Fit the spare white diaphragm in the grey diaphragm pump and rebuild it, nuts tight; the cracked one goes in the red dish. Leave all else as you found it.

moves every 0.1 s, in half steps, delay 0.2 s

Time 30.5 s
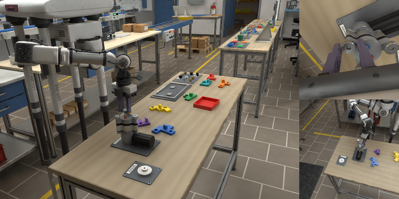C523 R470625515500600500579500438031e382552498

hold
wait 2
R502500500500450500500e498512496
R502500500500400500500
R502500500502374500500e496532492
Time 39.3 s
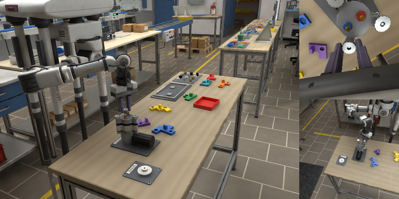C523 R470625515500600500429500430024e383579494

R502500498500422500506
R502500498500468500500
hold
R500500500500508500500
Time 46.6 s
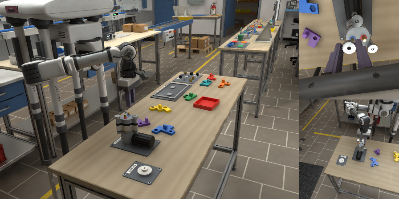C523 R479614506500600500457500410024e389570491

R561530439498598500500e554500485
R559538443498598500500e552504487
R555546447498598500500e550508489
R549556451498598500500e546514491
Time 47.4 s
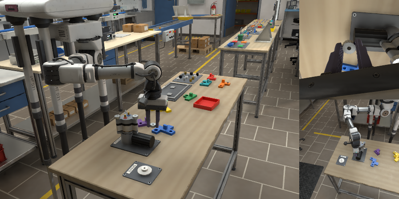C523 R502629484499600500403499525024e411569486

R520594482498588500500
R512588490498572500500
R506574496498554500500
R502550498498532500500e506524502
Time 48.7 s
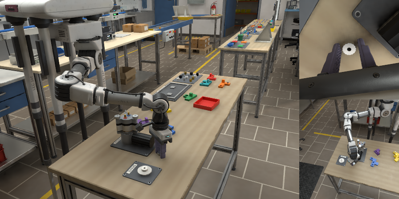C523 R507658478500600500454500589032e419584485

R500464500500502500500
R500452502500514500500
R496450504500530500500
R492444506500552500500e488466498
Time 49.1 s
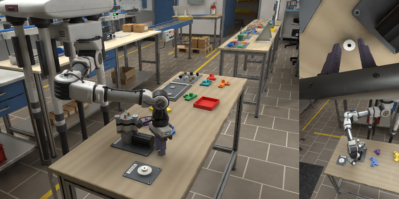C523 R507653478500600500455500589032e418583485

R484438510500572500500
R480436516498586500500
R476442520498592500500e474468502
R474448522498594500500e472462504
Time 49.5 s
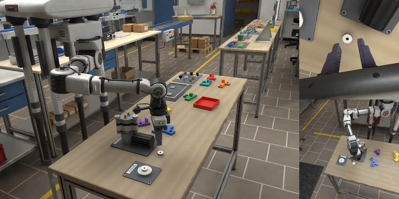C523 R505641480500600500494500600032e416576485

R472450522500594500500e468460507
R470454524500596500500e470470506
R470454524500596500500e470466508
R468458527500596500500e470468508
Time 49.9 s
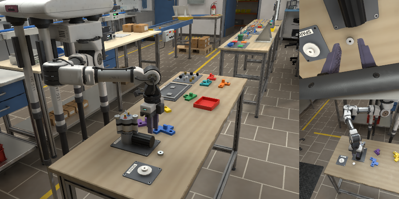C523 R500631484500600500556500583032e410570486

R468460527500594500500e468468511
R466460529500594500500e466462513
R463464533500594500500e462460517
R459466535500592500500e458456521
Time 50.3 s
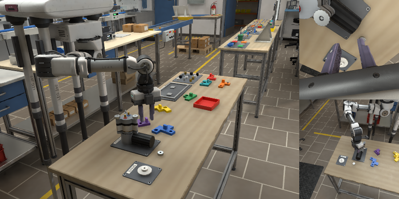C523 R493622490500600500595500530032e404563488

R457474537500586500500
R461492533500572500500
R470512524500554500500
R484530514500532500500
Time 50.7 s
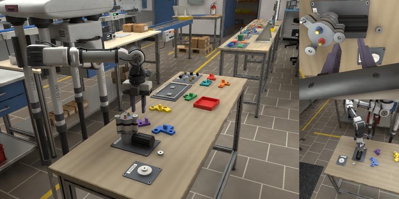C523 R485616497500600500595500469032e395554492

R494538506500516500500
R500538502
R500532500500500500467
R500518500
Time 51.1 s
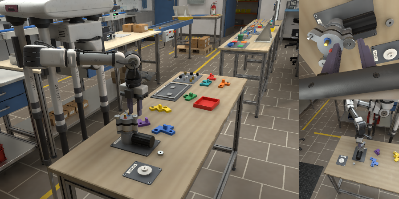C523 R482622500500600500586500449032e392555493

hold
hold
hold
hold
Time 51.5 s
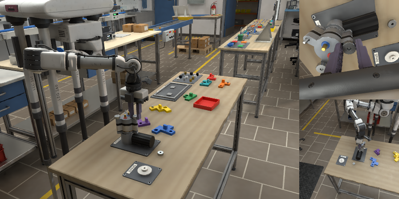C523 R482625500500600500586500450024e392557492

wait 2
R500500500500454500500e502502500
R500500500502406500500
R500500498502378502500
R502500498500376502500e502522494
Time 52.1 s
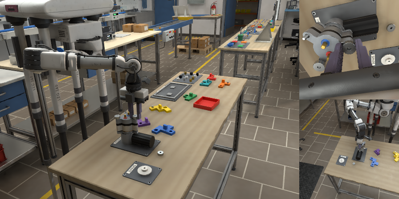C523 R482625500500600500595500467025e392557492

R502500498500376500500
R502500498500376500500e500520496
R502500498502378500500
R502500500502378500500e500520496
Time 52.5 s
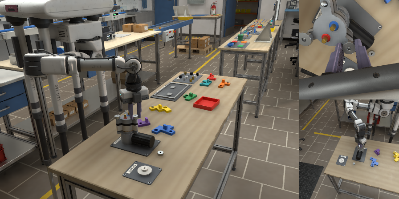C523 R482625500500600500586500550023e392562491

R502500500502378500500
R502500500502378500500e502514498
R502500500502378500500
R502500500502378500500
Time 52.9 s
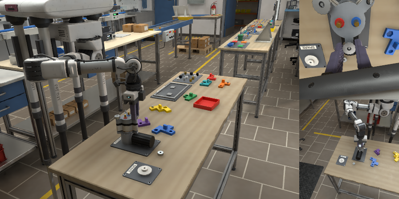C523 R482625500500600500519500598023e392566491

R502500500502376500500e502518498
R502500500502376500500
R502500500502378502500e504510498
R502500502502378502500
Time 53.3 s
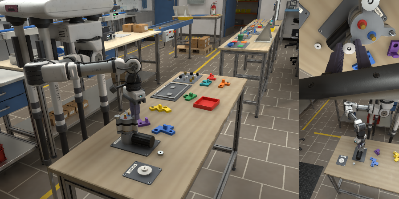C523 R482625499500600499438501578023e392570490

R502500502502378502500e504510498
R502500502502378502500
R502500502502378502500e506510498
R502500502502378502500
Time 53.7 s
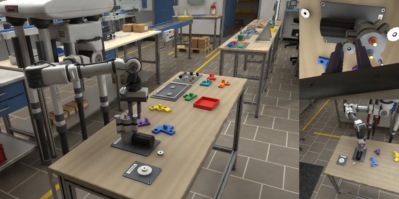C523 R482625499500600499400500504023e392573490

R500500502502378502500e502512498
R500500502502378502500
R500500502502378502500e504508498
R500500500502386502510
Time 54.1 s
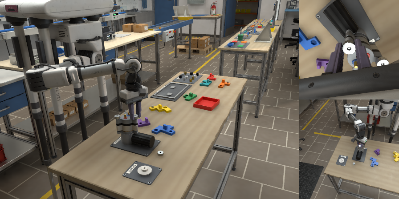C523 R482625499500600500431500427023e392576490

R500500500502424502508
hold
hold
R500500500500508500500
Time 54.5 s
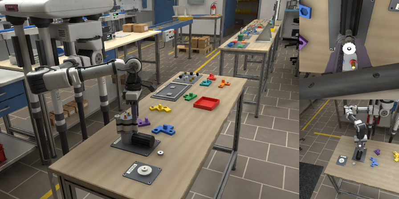C523 R482625500500600500490500401031e393578490

R500500500500550500500e500490500
R500500500500596500500
R500500500498622500500
R500502500498628500500
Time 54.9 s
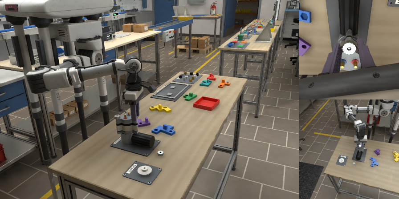C523 R482625500500600500468500405031e393577490

R500500500498628500500e498478502
R500500500500628500500
R500498500500628500500e496478500
R500498500498628500500
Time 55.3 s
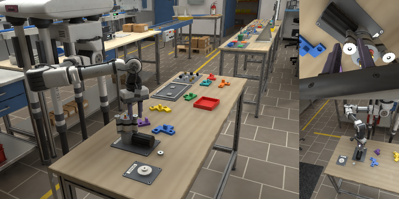C523 R482625500500600500406500465031e393576490

R498502500498628500500e498480502
R500504502498628500500
R500498500498628500500e498480502
R500498500498628500500
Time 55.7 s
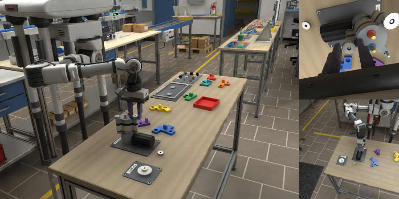C523 R482625500500600500414500552031e392572490

R500500500500628498500e498480504
R502500500500628498500
R500500500500628500500
R500498500498628500500e500478502
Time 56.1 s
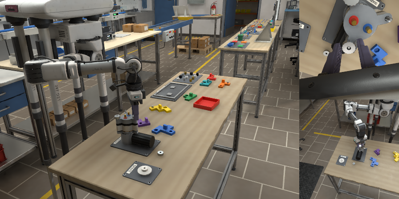C523 R482625500500600500487500599031e392568490

R500500500498628500500
R500500500498628500500e500478502
R500502500500628500500e500476504
R500500500500628500500
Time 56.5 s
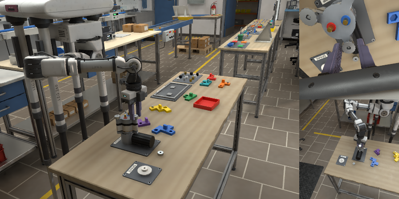C523 R482625500500600500569500572031e392564491

R500500500500628498500e500476506
R500498500498628500500
R500500500498628500500e502470506
R500500500498620500489
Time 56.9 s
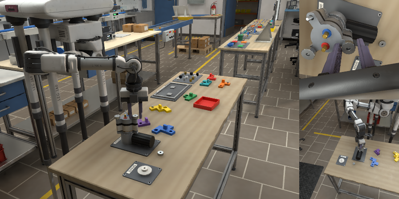C523 R482625500500600500600500490031e392560492

R500500500500578500500
R500500500500532500500
hold
hold
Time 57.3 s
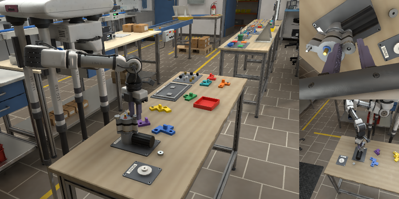C523 R482625500500600500571500430031e393555493

hold
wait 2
R500500500500450498500e496506500
R500500500500402498500
R500500498502374500500
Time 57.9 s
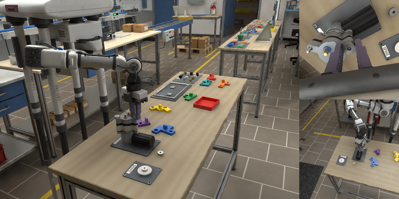C523 R482625500500600500572500431024e393555493

R500500498502372500500e500528494
R502500498502372500500
R502500498500372500500
R502500498500372500500e500522496
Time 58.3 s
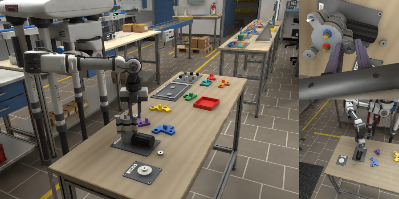C523 R482625500500600500599500510024e392560492

R502500498500372500500
R502500498502372500500e500516498
R502500500502372500500
R502500500502372500500e500522496
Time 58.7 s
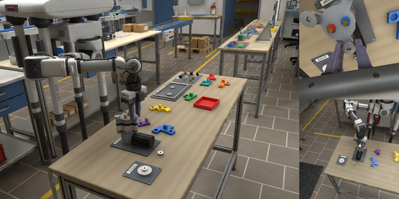C523 R482625500500600500554500584024e392564491

R502500500502372500500
R502500500502372500500e502514498
R502500500502372498500
R502500500502372500500e502516498
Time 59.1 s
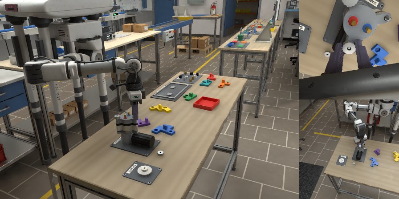C523 R482625500499600500468500595024e392569490

R502500500502372500500
R502500500500372500500e500514498
R502500500502372500500
R502500500502372500500e502508500
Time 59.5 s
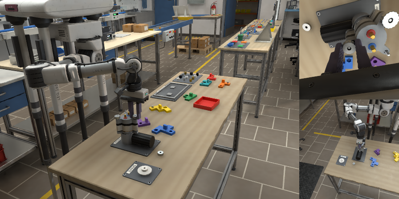C523 R482625500500600500406500534023e392572490

R502500500502372500500
R502500500502372498500e500512500
R500500500502372500500
R500500502502372500500e500510498
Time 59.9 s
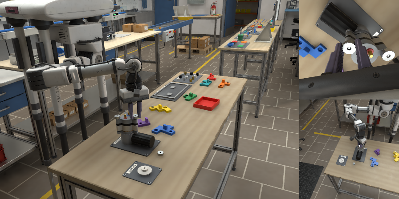C523 R482625499499600500415499448023e393575490

R500500502502380500510
R500500502500422500508
R500500500500468500500
hold
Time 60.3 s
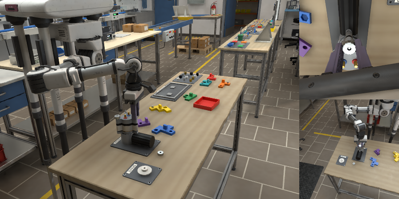C523 R482625500500600500483500401023e393577490

R500500500502508500500
R500500500500550500500e498492498
R500500500500596500500e498486500
R500500500498622500500
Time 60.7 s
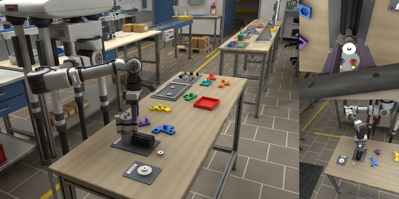C523 R482625500500600500484500401031e393578489

R500500500498628500500
R500502500498628500500
R500500500498628500500e496478502
R500500500498628500500
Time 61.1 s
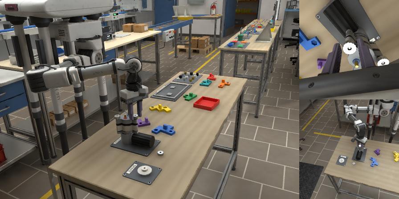C523 R482625500500600500416500446031e393576490

R500500500500628500500e496476502
R500498500500628498500
R498500500498628500500
R500500500498628500500e498482502
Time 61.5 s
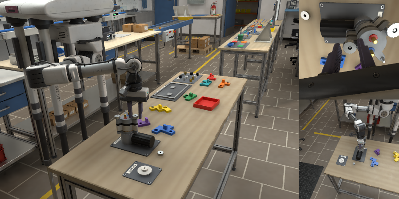C523 R482625500500600500405500532031e392573490

R502500500498628500500
R500500500500628500500e498480502
R500500500500628500500
R498500500498628500500e498480502
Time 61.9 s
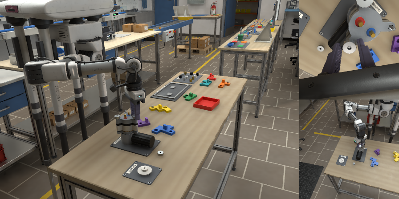C523 R482625500500600500466500594031e392569490

R500500500498628500500
R500500500498628498500e498478504
R500500500500628498500
R500500500500628500500e500474504
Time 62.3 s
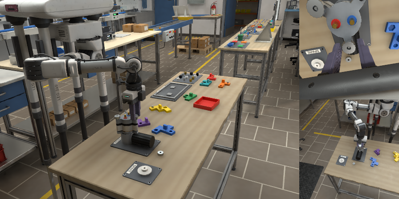C523 R482625500500600500552500585031e392566490

R500500500500628500500
R500500500498628500500e502468506
R500500500498628500500
R500500500498628500500e502470506
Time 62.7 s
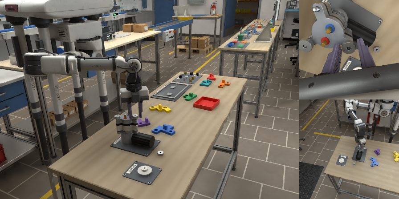C523 R482625500500600500599500512031e392561491

R500500500500620498489
R500500500500578498500
R500500500500532500500
hold
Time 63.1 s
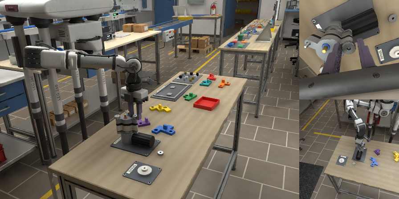C523 R482625500500600500574500433029e392556492

hold
R502500500500500500500
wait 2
R502500500500450500500e498506498
R502500500500400500500
R502500500502372500500e498526494
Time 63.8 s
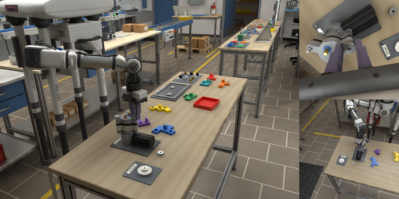C523 R482625500500600500570500429024e392555493

R502500500502370500500
R502500500502370500500
R502500500502370500500e500522496
R502500500502370500500
